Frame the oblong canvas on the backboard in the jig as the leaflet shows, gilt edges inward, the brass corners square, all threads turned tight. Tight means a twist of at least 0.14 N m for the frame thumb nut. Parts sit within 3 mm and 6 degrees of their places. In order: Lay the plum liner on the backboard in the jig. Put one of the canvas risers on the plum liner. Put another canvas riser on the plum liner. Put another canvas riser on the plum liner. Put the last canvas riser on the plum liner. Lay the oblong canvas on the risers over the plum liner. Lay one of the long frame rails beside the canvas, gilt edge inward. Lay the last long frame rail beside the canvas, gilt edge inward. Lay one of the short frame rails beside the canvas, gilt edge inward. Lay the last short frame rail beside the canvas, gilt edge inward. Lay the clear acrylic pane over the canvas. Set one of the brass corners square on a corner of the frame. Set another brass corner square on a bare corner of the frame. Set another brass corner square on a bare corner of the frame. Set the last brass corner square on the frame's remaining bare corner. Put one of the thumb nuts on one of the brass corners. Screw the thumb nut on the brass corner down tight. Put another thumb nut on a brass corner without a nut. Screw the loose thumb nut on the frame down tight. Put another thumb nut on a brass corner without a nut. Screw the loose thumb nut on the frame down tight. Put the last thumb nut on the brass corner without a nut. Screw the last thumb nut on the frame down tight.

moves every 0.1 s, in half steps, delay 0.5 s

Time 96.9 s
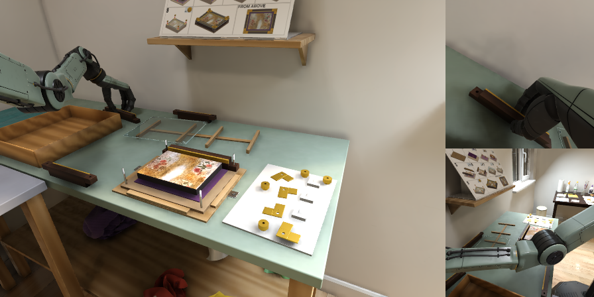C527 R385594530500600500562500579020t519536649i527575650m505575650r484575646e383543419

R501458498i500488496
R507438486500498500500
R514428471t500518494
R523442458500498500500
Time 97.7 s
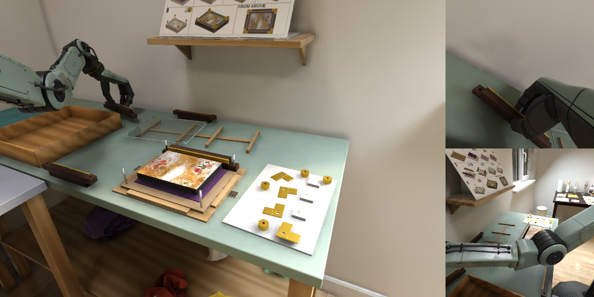C527 R386586529500600500561500579016t521539649i528575650m505574650r484573645e383544418

R545496415497498501500
R546500413497496501500
R548502412
R549500411498496499500t499519494
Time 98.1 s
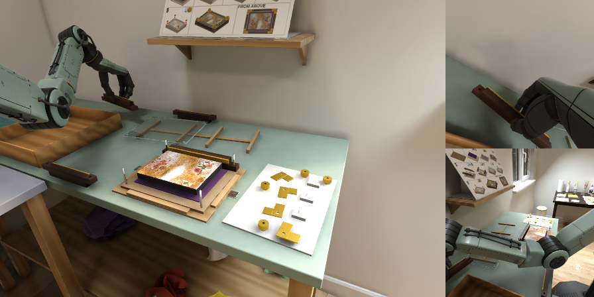C527 R393575516500600501560499580016t521539649i528575650m505574650r484573645e387557410

R548500410
R547500412496496500500
R548502412496496500500
R548506412498496499500
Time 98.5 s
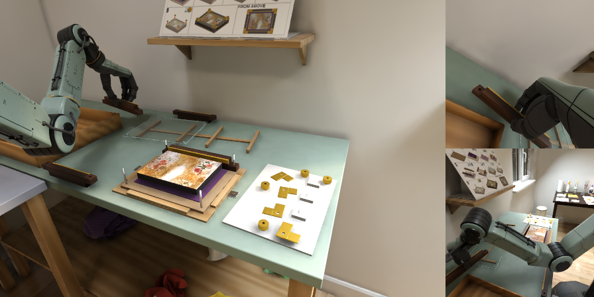C527 R401574499500600501558499582016t521539649i528575650m505574650r484573645e391567401

R546516413
R542528420500498500500
R530536445498498499500
R514538471496498500500
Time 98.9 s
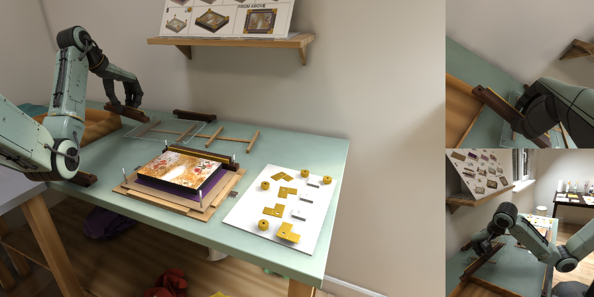C527 R413574477500600501555499583016t520539649i528575650m505574650r484573645e398579386

R504524491
R501508498497500501500t498518494
R500500500
hold
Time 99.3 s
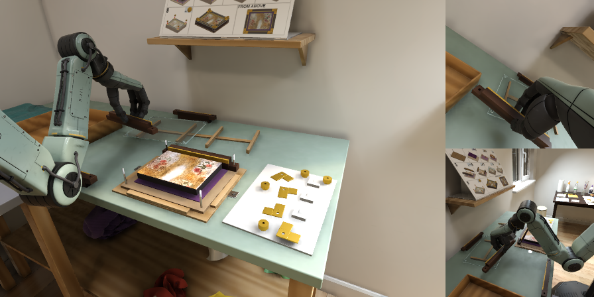C527 R422579459500600502553498585016t520539649i528575650m505574650r484573645e402587372

hold
R500500500
Re499496493
Re499490488
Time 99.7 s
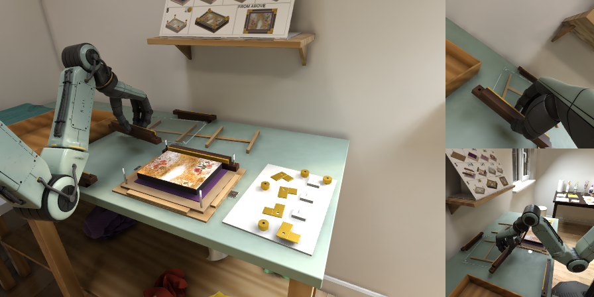C527 R423583457500600500553500585016t520539649i528575650m505574650r484573645e402588370

Re498488486
Re497486483
R500500500e496482480
Re496478478
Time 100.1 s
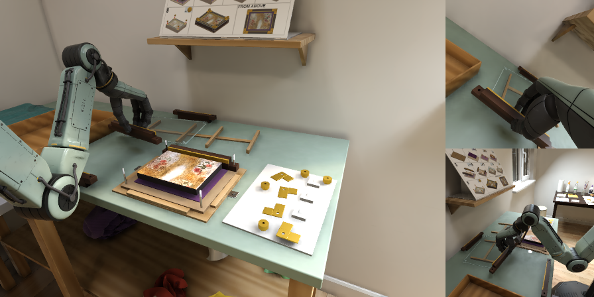C527 R423583457500600500553500585016t520539649i528574650m505574650r484573645e402588370

Re496476476
Re496472476
Re496470473
Re496468473
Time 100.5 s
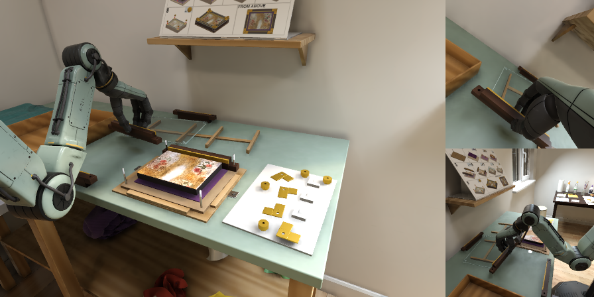C527 R423583457500600500553500585016t520539649i528574650m505574650r484573645e401584367

Re496468473
Re496468476
R500500500e496468478
Re496466478
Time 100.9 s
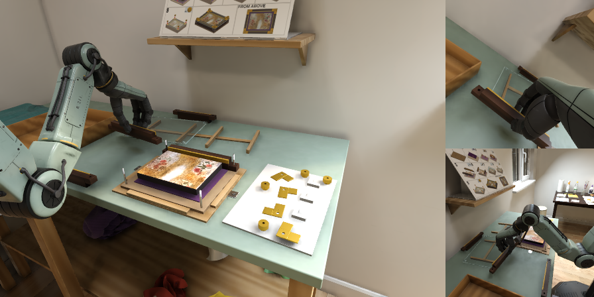C527 R423583457500600500553500585016t520539649i528574650m505574650r484573645e401579363

Re497464479
Re497464479
Re496464480
Re498464481
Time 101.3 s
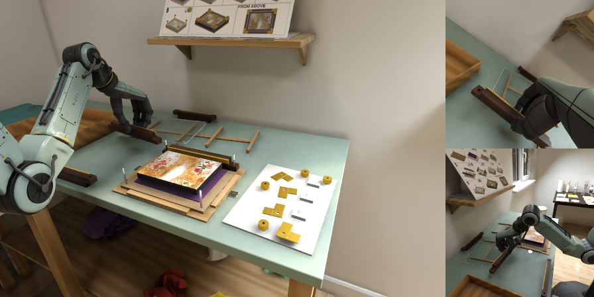C527 R423583457500600500553500585016t520538649i528574650m505574650r484573645e400570356

Re497468483
Re497472487
R500498500e498478490
R500496500e499482493
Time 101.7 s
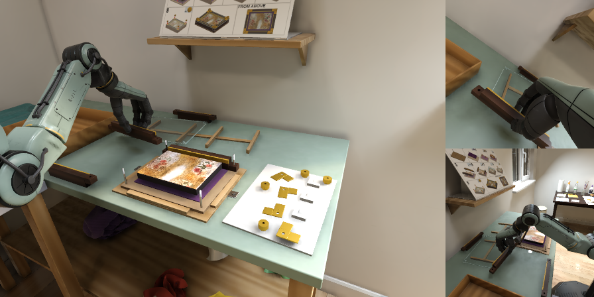C527 R423583457500600500553500585016t520538649i528574650m505574650r484573645e399562352

Re498486495
hold
hold
hold
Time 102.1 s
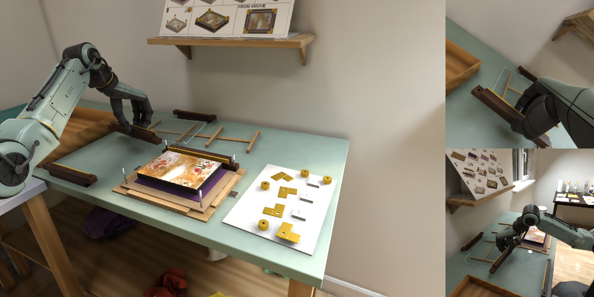C527 R423583457500600500553500585016t520538649i528574650m505574650r484573645e399555349

hold
R507474486
R516450468
R529452443500498500500
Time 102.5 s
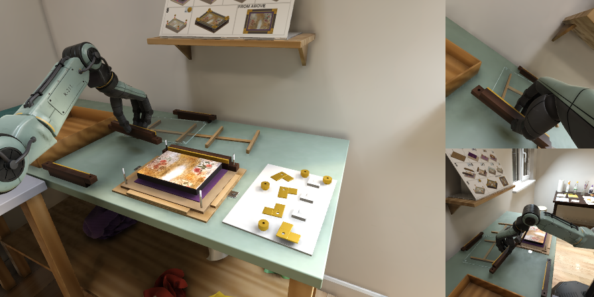C527 R423583457500600500553500585016t520538649i528574650m505574650r484573645e399554349

R540466424500496500500
R546476413500496500500
R546484413498496499500
R546490413498496499500
R547492412
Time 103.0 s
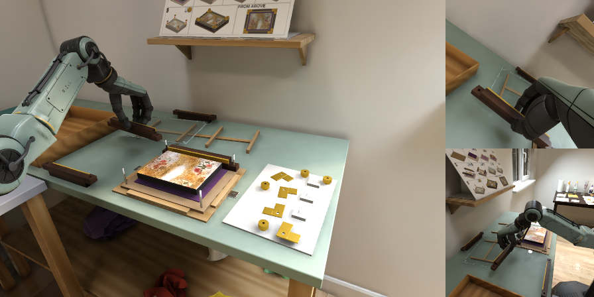C527 R426576452500600501553500585016t520538649i528574650m505574650r484573645e399554345

R547490412497498501500
R547490412497496501500
R548492414498496499500
R546492418498496499500t497518494i499489496m501494497r501497499
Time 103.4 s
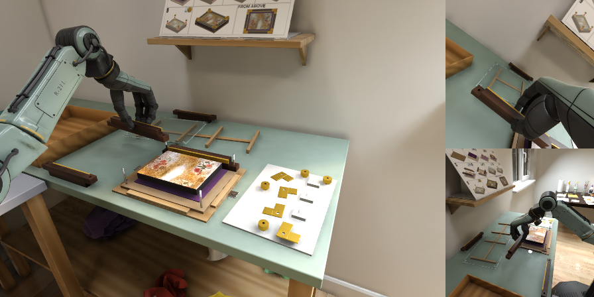C527 R435571433500600501550499587016t520538649i528574650m505574650r484573645e397555332

R542494420
R541496422498498499500
R540504424498498499500
R540516424498498499500
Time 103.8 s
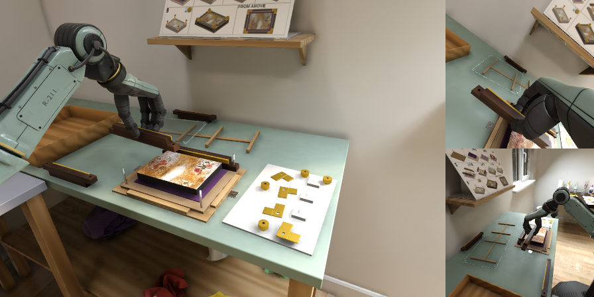C527 R445569413499600501547499588016t520538649i528574650m505574650r484573645e391555323

R534528437
R522538462498498499500
R511536483
R503518495
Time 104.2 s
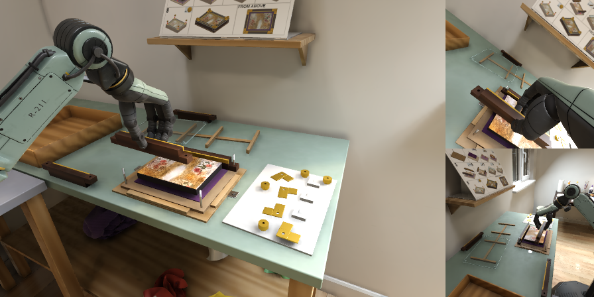C527 R455568396500600501545499589016t519538649i527574649m506574650r484573645e385555322

hold
R500498500498500499500
Rt499518494i500490497
hold
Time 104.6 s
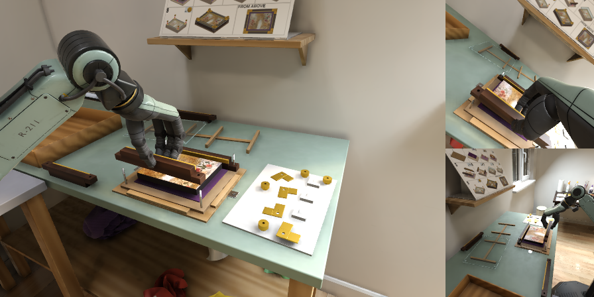C527 R461575384500600501544499590016t519538649i527574649m506574649r484573645e380554323

hold
hold
R499500502
R499502502
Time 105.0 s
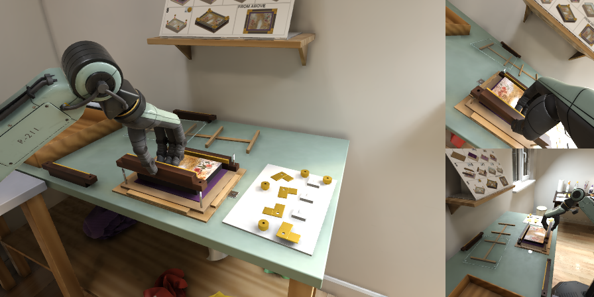C527 R461576384500600500544500590016t519538649i527574649m506574649r484573645e380554323

R497502501498498499500
R496502500
R497504501499498502500
R500508500
R500510500500500500500
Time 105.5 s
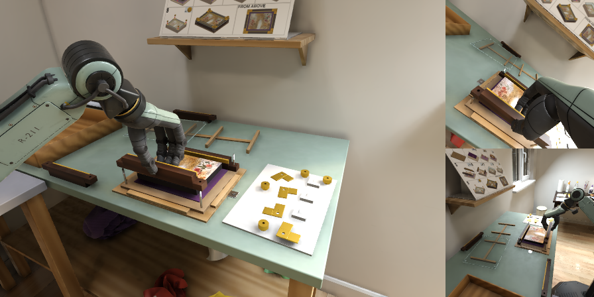C527 R461576384500600500544500590017t519538648i527574649m506574649r484573645e380554323

R498510499
R498510499
R500510500t500519494m500495498
R500510500
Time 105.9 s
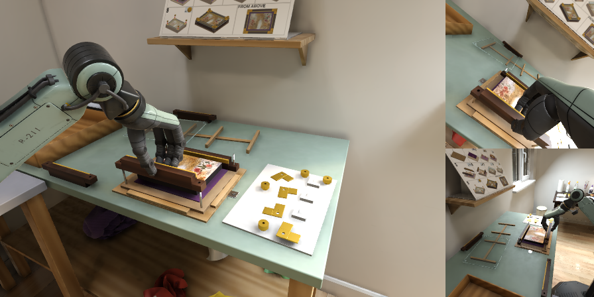C527 R460578384500600499542501591017t519538648i527574649m506574649r484573645e380554323

R500510500
R500510500
R500510500
R500510500
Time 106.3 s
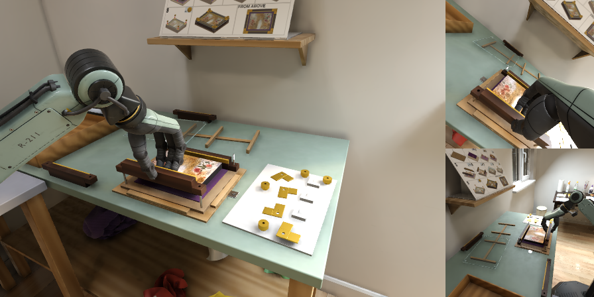C527 R460580384500600499543501591017t519538648i527574649m506574650r484573645e379554322

R500510500
R500510500
R498508499
R497510501
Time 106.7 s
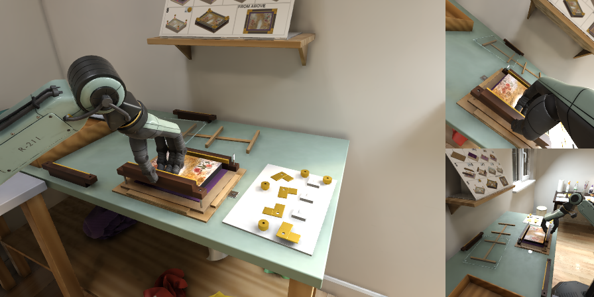C527 R460583384500600499542501591017t519538648i527574649m505574650r484573645e378554322

R497510501
R500508500
R501508498
R500506500
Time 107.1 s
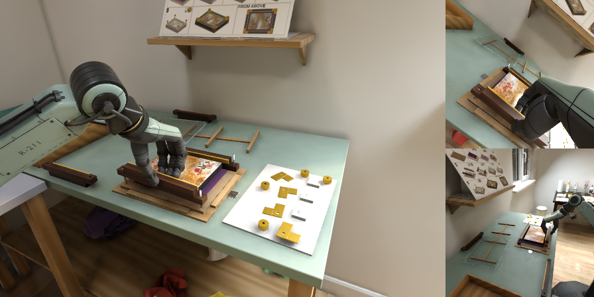C527 R460584384500600499543501591017t519538648i527574649m505574650r484573645e377553321

hold
hold
hold
Rt500510498i500494499m500497499r500498499
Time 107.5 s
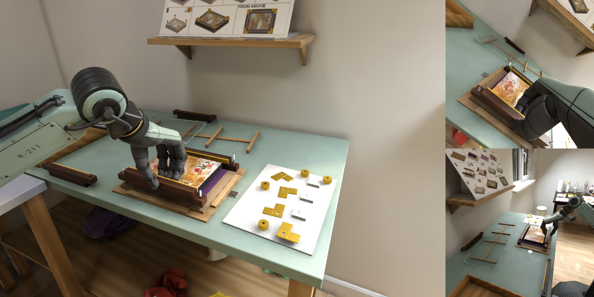C527 R460587384500600499542501591017t519538648i527574649m505574650r484573645e376553321

Rt500501500i500499500m500499500r500499500
Rt500499500i500501500m500501500r500501500
hold
Ri500501500m500501500r500502500
Rt500500499i500501500m500502500r500502500
Rt500497500i500503500m500504500r500505500
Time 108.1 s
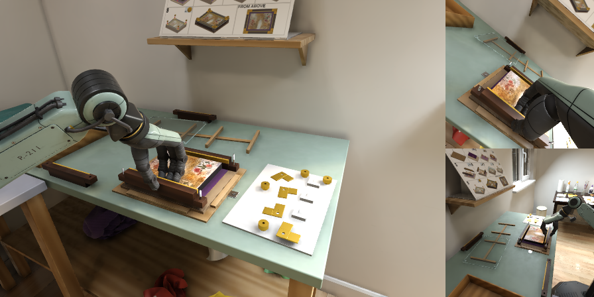C527 R460587384500600499542501591018t519537649i527574650m505574650r484573645e376553321

Rm500503500
hold
hold
R501492503
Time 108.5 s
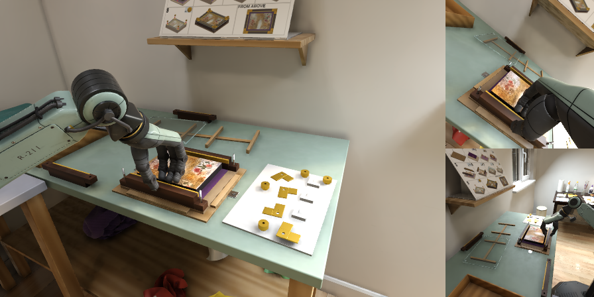C527 R460587384500600499542501591020t519536649i527575650m505575650r484575645e376553321

R501470512
R501462534501500498500
R503474569503500499500
R504488594504500500500
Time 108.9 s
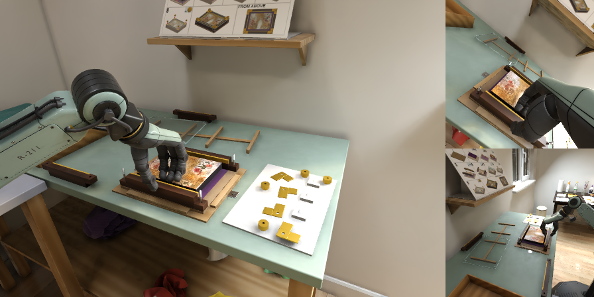C527 R460587384500600499542501591025t519534649i527578650m505578650r484579645e376553321

R504496603505500498500
R504500603506500496500
R502500602507500499500
R502500602507502499500
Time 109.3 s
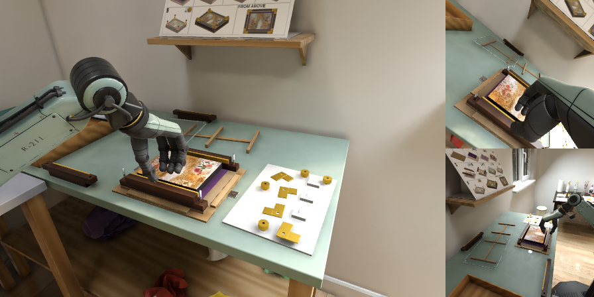C527 R460581390501600500543500590025t519534649i527578650m505578650r484579645e383554322

R505500601508502497500
R505500601
R505502601506500496500
R504502603508500497500
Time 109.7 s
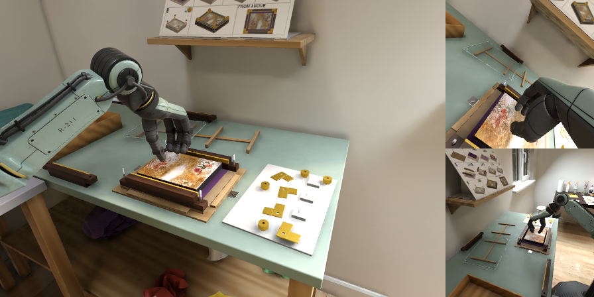C527 R462581412502600502543497590025t519534649i527578650m505578650r484579645e394555328

R505500601508500497500
R505500601
R505502601505500498500
R505500601508500497500
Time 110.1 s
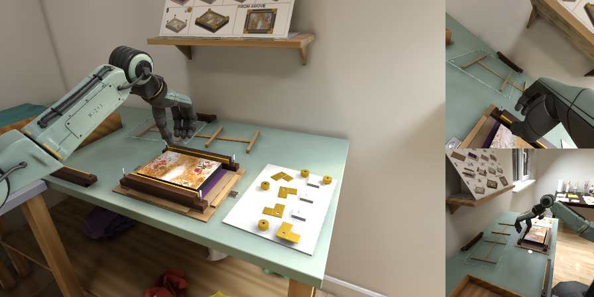C527 R463581432503600505543494590025t519534649i527578650m505578650r484579645e402555337

R505500601508500497500
R505500601506502496500
R505502601506502496500
R505502601506500496500
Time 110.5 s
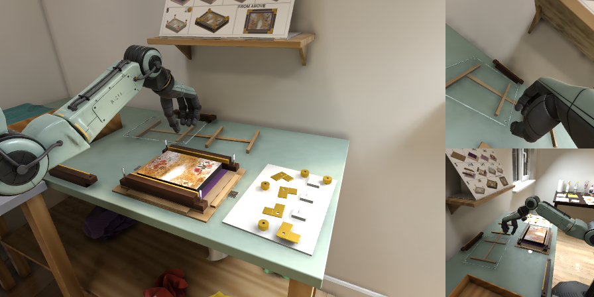C527 R464581458505599509543490590025t519534649i527578650m505579650r484579645e411551355

R505502601508500497500
R507502598
R506506590505500498500
R506508581506500496500
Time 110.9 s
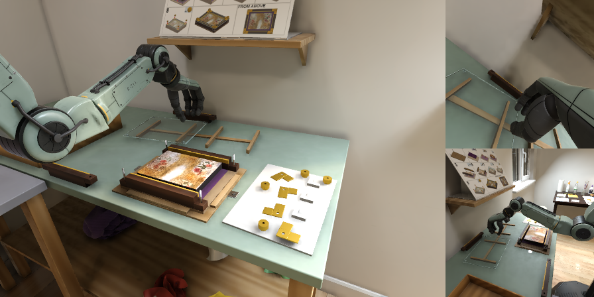C527 R465581481507599513544486589025t519534649i527578650m505579650r484579645e416545371

R504520558
R503528535505502498500
R502520514
hold
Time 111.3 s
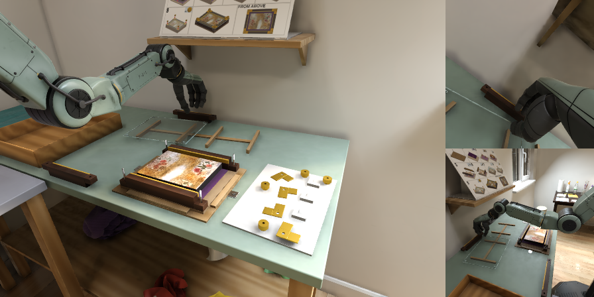C527 R466581500508598516543483588025t519534649i527578650m505579650r484579645e419537384

hold
R501502498500500500500
hold
hold
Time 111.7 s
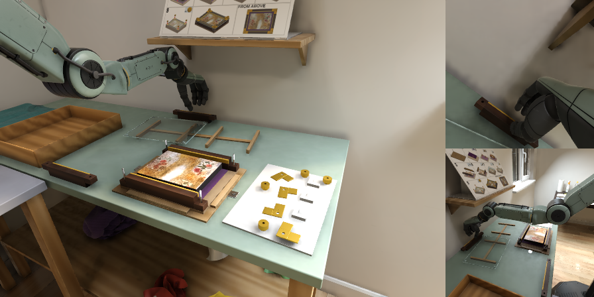C527 R467585514509598518543480588025t519534649i527578650m505579650r484579645e422527395

hold
R501510498497500501500t501499500i500502500m500501500r500501500
R503522499t501498500m500502500r500502500
R502528501495500502500i500502500
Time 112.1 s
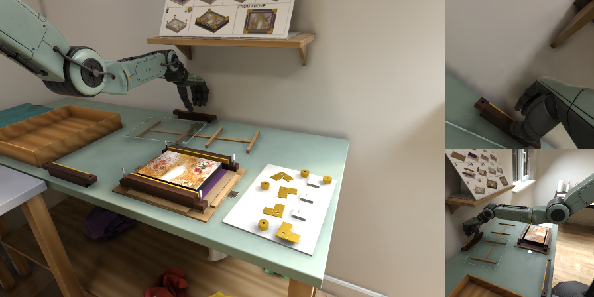C527 R467586515509598519544479587025t519534649i527578650m505579650r484579645e422527396

R502530501494500504500
R500524500496500503500
R500518500497500501500
R498510499
R500502500
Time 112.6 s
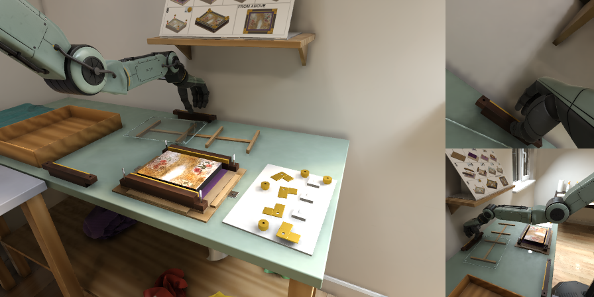C527 R467588515509598518544480588027t520533649i527580650m505579650r484580645e422526397

hold
hold
hold
Rt500504500i500497500m500496500r500497500
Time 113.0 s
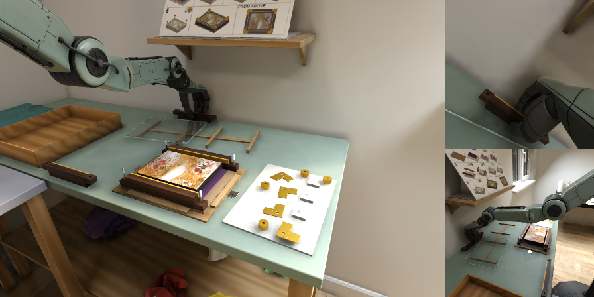C527 R467595515507599514544484588029t520532649i527580650m505580650r484581645e424522400

Rt500505500i500496500m500495500r500495500
Rt500505500i500495500m500495500
Rt500504500i500495500m500495500r500495500
Rt500499500i500495500m500499500r500495500
Rt500501500i500499500r500494500
Rt500509498i500497499m500498499r500499500
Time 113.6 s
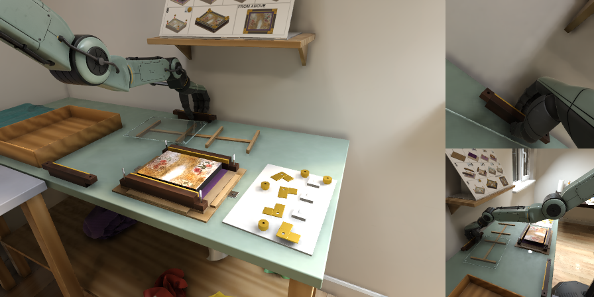C527 R468595514507599514544484588026t520534649i527579650m505578650r484579645e424522400

Rt501518495i500494498m500496498r500498499
Rt502521494i500491497m500494498r500497499
Rt501519494m500495498r500497499
R500490500t501519494i500489496m500494498
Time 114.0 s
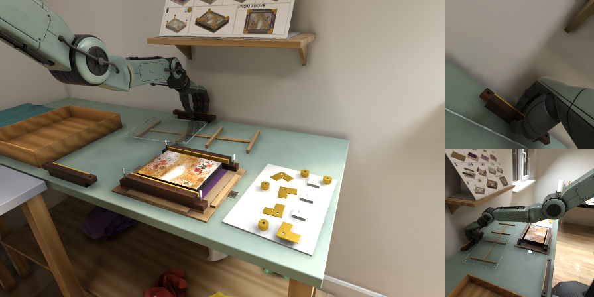C527 R468594515507599514544484588020t520536649i527574650m505575650r484575646e424522400

R500472500
R496464489
R488468470i499490497
R485474454
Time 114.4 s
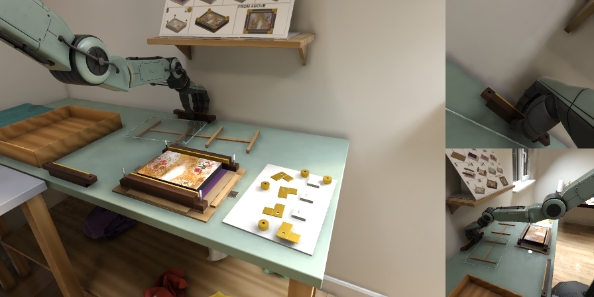C527 R468595514507599514544484588017t520538649i527574650m505574650r484573646e424522400

R482478446
R479486436
R476492428
R473492419
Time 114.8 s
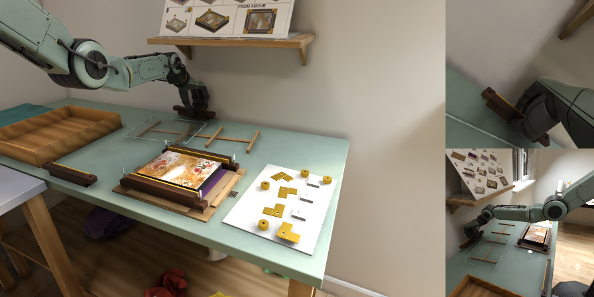C527 R467590514507599514544484588017t520538649i528574650m505573650r484573646e423525398

R472492414
R476496428
R483498449
R490500475
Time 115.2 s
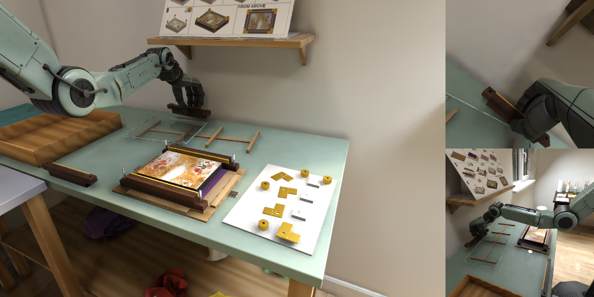C527 R462585500507599515544484588017t520538649i527574650m505573650r484573645e416539381

hold
R500500500
hold
Rt499519494i500489497
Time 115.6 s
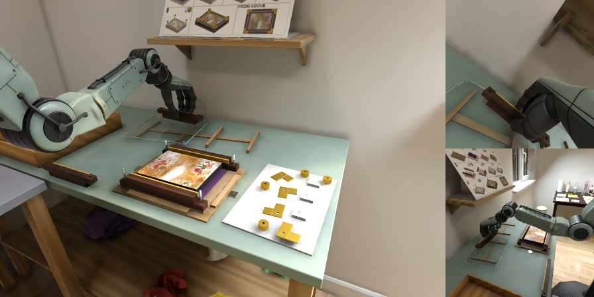C527 R457583483508599515544483588017t520538649i527574650m505573650r484573645e411547367

R500488500e500486500
R500474500e500470500
R500460500e500460500
R500452500e500458500
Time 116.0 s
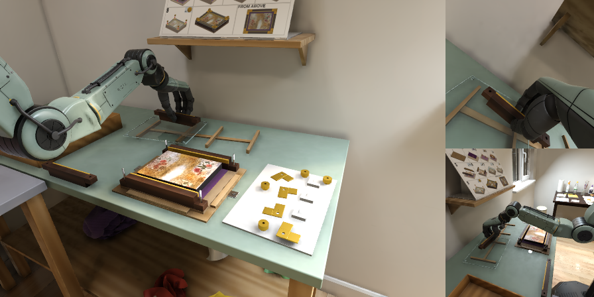C527 R456583482507599514544484588017t520538649i527574650m505573650r484573645e411548366

R500450500e502458501
R500458500e500460500
R500474500e499464497
hold
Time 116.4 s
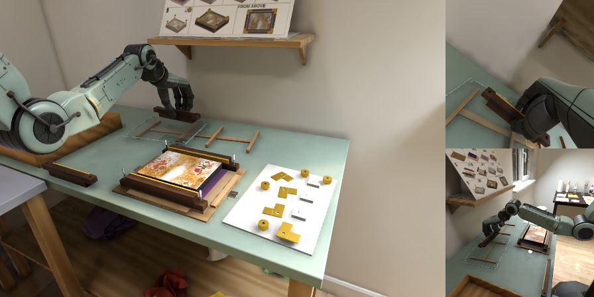C527 R456578482507599514544484588017t520538649i527574650m505573650r484573645e411542366

hold
hold
hold
hold
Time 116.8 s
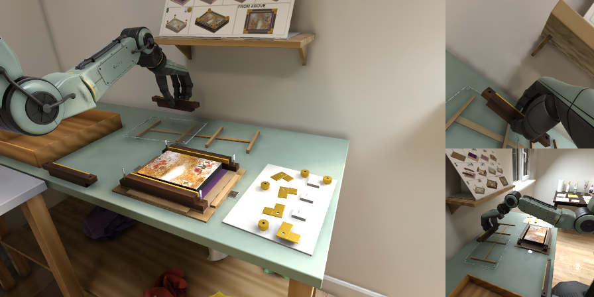C527 R456569482507599514544484588017t520538649i527574650m505573650r484573645e411535367

B496500505
B488500516
B477499530
R496494494 B468499543
B462498550
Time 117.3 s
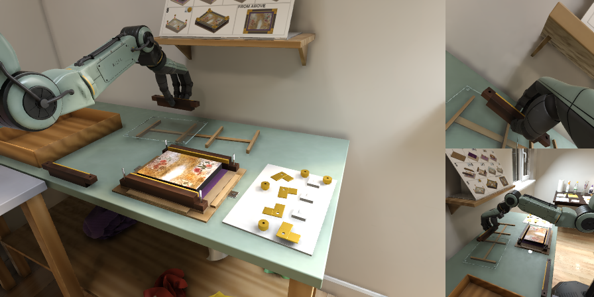C527 R456569482507599514544484588017t520538649i527574650m505573650r484573645e411533366

R497496496 B459498555
B459498554
B462498549
B469499540
